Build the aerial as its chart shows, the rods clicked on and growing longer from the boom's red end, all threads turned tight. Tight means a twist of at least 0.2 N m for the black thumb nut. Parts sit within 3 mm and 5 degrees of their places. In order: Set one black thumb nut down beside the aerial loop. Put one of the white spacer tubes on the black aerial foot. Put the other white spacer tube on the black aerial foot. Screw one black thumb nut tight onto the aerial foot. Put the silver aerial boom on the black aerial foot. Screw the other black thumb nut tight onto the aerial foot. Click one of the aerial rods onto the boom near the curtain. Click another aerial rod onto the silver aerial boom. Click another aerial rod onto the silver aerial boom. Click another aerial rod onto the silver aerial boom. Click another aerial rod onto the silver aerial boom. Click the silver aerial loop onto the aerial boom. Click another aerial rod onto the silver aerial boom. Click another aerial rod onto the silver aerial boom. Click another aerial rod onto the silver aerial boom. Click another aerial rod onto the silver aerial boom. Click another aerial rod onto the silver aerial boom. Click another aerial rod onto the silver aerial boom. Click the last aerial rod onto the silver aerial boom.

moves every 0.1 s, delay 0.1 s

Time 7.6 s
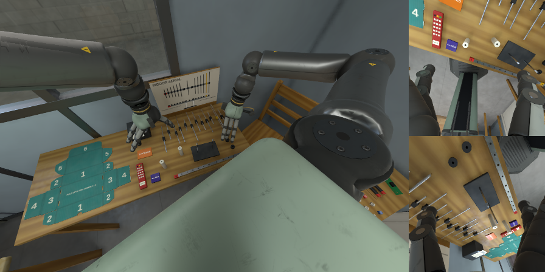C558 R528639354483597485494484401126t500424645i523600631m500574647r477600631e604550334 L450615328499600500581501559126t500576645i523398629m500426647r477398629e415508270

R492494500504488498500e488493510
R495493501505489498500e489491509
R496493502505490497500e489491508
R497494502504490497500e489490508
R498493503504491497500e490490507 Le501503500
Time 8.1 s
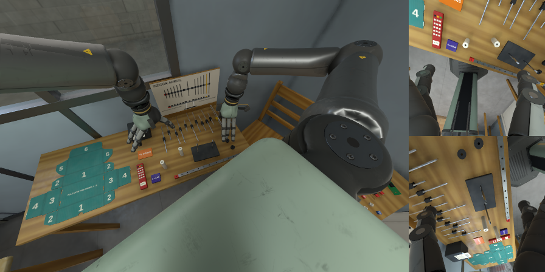C558 R525638355490599490516492402126t500424645i523601631m500574647r477601631e598548339 L450616328499600500581501559126t500576645i523398629m500426647r477398629e415509270

R499492503504492497500e493490505
R500493502504493497500e492491505
R501493502504494497500e494491504
R501494503503495497500e492491505
R502495502502495498500e493493503
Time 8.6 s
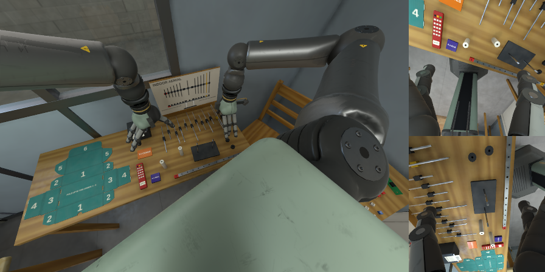C558 R525633358496600496530498405126t500424645i523601631m500574647r477601631e595541341 L450615328499600500581501559126t500576645i523398629m500426647r477398629e415508270

R501495501502496498500e497493502
R501496501502497499500e497495501
R501497500502498499500
R500497499
hold
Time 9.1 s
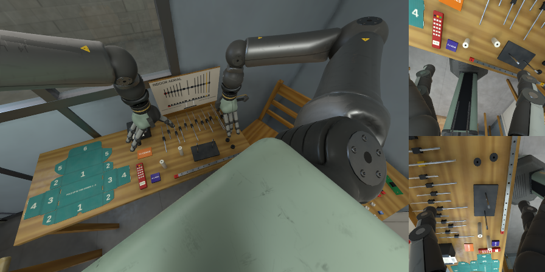C558 R526631359500600500536500407126t500424645i523601631m500574647r477601631e593538342 L450615328499600500581501559126t500576645i523398629m500426647r477398629e415508270

hold
hold
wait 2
R500498497
hold
hold
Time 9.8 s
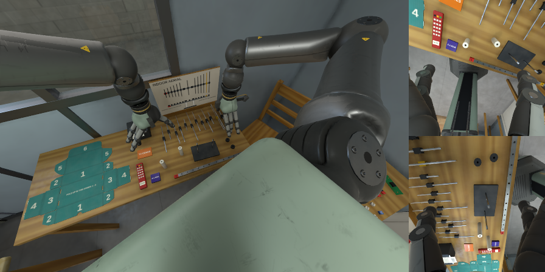C558 R525631359500600500536500407126t500424645i523601631m500574647r477601631e593538342 L450615328499600500581501559126t500576645i523398629m500426647r477398629e415508270

hold
R504507500500496500500t500503500i500502498m500498500r500502498 L498509495500496500500t500497500m500503500
R507515500499491499500t500506500m500494500 L496521492500492500500t500494500m500506500
R509523501499487499500t500509500m500491500 L495536490499487501500t500491500m500509500
R509527502500484499500t500510500i500502498m500490500r500502498 L494546489499484501500t500490500m500510500
R510530502500483500500t500510500m500490500 L494551488499483501500t500490500m500510500
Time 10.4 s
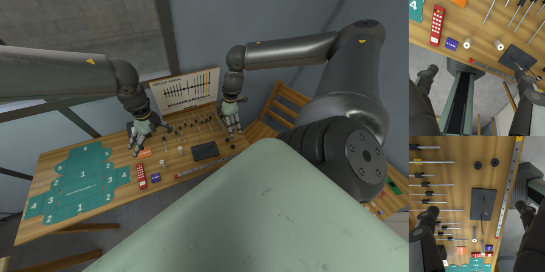C557 R528637360501600499547499412119t500430645i523601631m500567647r477601631e593540342 L449623326499600499573501568119t500570645i523398629m500433647r477398629e413514272

R510530501499483500500t500508499m500490499 L494551488499482501500t500492500m500510500
R510530500499483499500t500506499m500489499e497513503 L495549488499482501500t500494500m500511500e497522506
R509530501500483499500t500506500m500489500e496515503 L496547489499483501500t500494500m500511500e498537508
R509530501500483499500t500507500m500489500e496515503 L496539492499487501500t500494499m500511500e496540506
R508530501500483499500t500508500m500489500e496515503 L497530493499491500500t500493499m500511500e497529503
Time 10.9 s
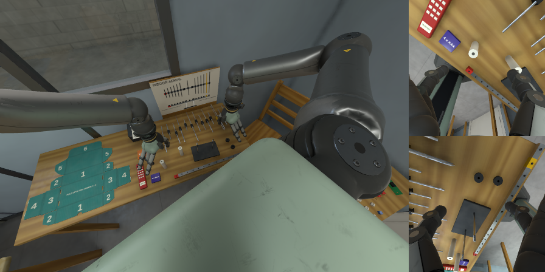C558 R533654361503600497572496431091t500442645i523600632m500551646r477600632e593547343 L446651321498600496548504588091t500558646i523398629m500449647r477398629e410533277

R508530501500483499500t500508500m500489500 L497515497t500492499m500511500
R509529501500484499500t500509500m500489500 Lt500492500m500512500
R507526500500487500500t500509500m500488500 L500499499t500491500m500512500
R506522499500490500500t500509500m500489500 Lt500491500m500512500
R503513500t500509500m500495500 L500499498t500491500m500505500
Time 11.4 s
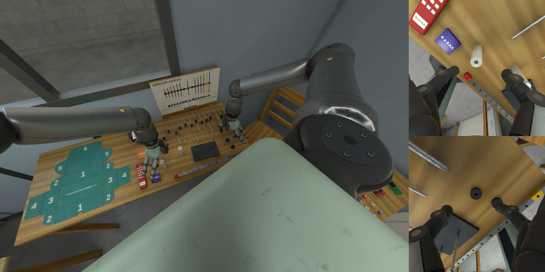C558 R538670362505600497589494456064t500453645i523600632m500534647r477600632e590553345 L445659319498600495540505591064t500548645i523398629m500466647r477398629e410540277

Rt500509500m500496500 Lt500491500m500505500
Rt500510500 Lt500490500
Rt500511500 Lt500489500m500503500
Rt500505499i500502498m500492498r500502498 Lt500492500
Rt500516495i500499500m500475491r500499500 Lt500491498i500502502m500516495r500502502
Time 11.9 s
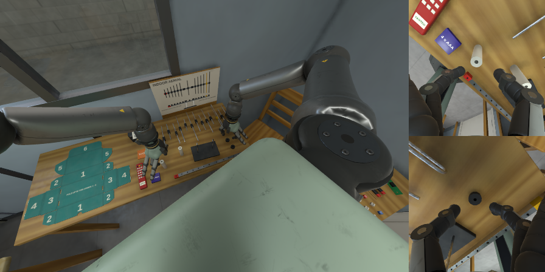C558 R538674362505600498591494459042t500467645i523600632m500527646r477600632e589554345 L445659319498600495541505591041t500533645i523398629m500474647r477398629e410540277

Rt500503500i500503497m500501501r500503497 Lt500499500i500499500m500501500r500499500
Rm500509503 Lt500497500
Ri500504496r500504496 Lm500493502
Ri500504496m500506501r500504496
hold
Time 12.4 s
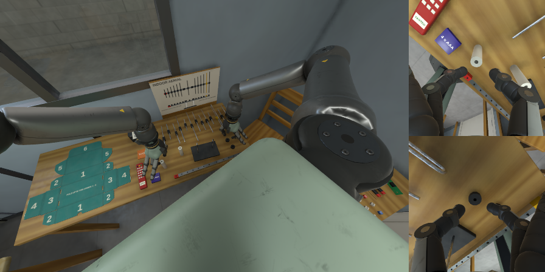C558 R538674362505600498591494459035t500472645i523599633m500525647r477599633e589554345 L445659319498600495541505591034t500528645i523398630m500477647r477398630e410540277

Ri500504496r500504496 Lt500499500
Ri500506494
hold
hold
Ri500504496r500504496
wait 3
Rr500504496
Ri500504496 L500498498
hold
hold
Ri500504496r500504497
hold
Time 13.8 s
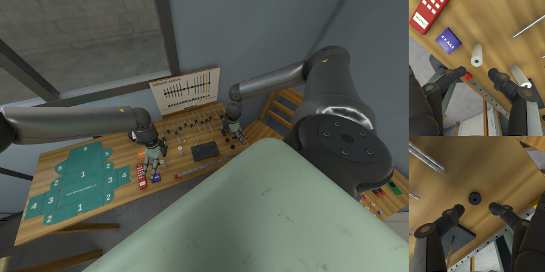C558 R538674362505600498591494459038t500471645i523598633m500527647r477597634e589554345 L445659319498600495541505591034t500527645i523398630m500476647r477398630e409540277

R500501498 L499501498
R499510497i500504496r500504496 L496511498
R498520497 L494520498500500501500
R498521498r500504497 L496522498
R499516499r500502498 L498517499
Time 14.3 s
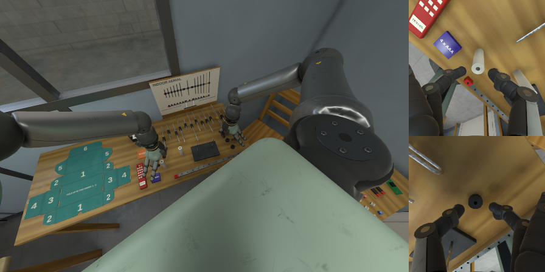C558 R538680362505600497591494459038t500471645i523598633m500527647r477599632e587556346 L443665319498600495541506591034t500527645i523398630m500476647r477398630e410543278

R500508498i500504496r500503497 L500509498e499514500
Le498508500
R500499498
hold
Rt500502500i500505495m500498500 Lt500499500i500499499m500502500r500499499
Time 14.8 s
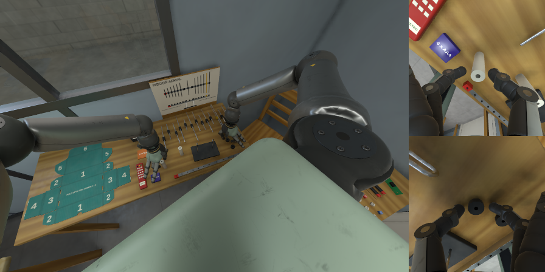C558 R538683362505600498591494459038t500471645i523598634m500527647r477602629e585558347 L443668319498600495541506591034t500527645i523398630m500476647r477398630e410548278

Rt500506500m500495500 Lt500495500m500505500
Rm500495500 Lm500505500
Rt500506500m500495500 Lt500495500m500505500
Rt500502499m500498499 L500499499t500495500m500504500
Rt500511497i500503497m500484495r500497502 Lt500499500m500501500
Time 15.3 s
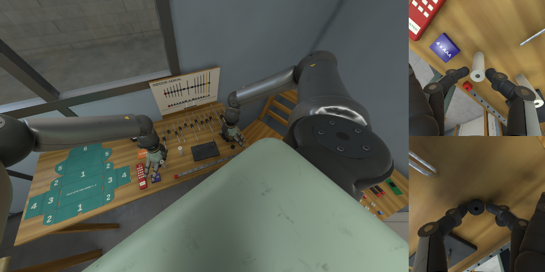C558 R538683362505600498591494459027t500477645i523598633m500521647r477603629e585558347 L443668319498600495541506591023t500522645i523399631m500481647r477399631e410548278

Rt500502500i500505496m500499500r500501500 Lt500491497i500500499m500514495r500500499
Rt500506499i500504496m500493498r500500501 Lt500499500i500498498m500501500r500498498
Rt500516494i500501499m500477490r500497503 Lt500497499i500498498m500504498r500498498
Rt500523489i500497503m500466482r500494505 Lt500489497i500500499m500515494r500500499
Rt500519492i500495504m500472486r500491507 Lt500482493i500503503m500526487r500503503
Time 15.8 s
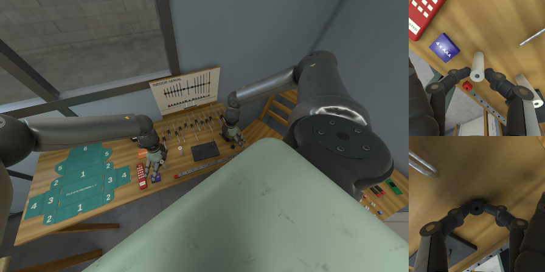C558 R538683362505600498591494459019t500480644i523597634m500517646r477600632e585558347 L443668319498600495541506591018t500520644i523400632m500484646r477400632e410548278

Rt500517494i500495504m500475489r500494505 Lt500482492i500506504m500526487r500506504
R500498499t500514495i500495504m500478491r500496503 L500498499t500484493i500505504m500524489r500505504
R500493499t500513495i500496503m500479491 L499491499t500486495i500506504m500521491r500506504
R500487499t500512496i500497502m500481493 L499481498t500488495i500507504m500519492r500507504
R500482499t500510497m500484494r500499501 L500469498t500489496i500505503m500518493r500505503
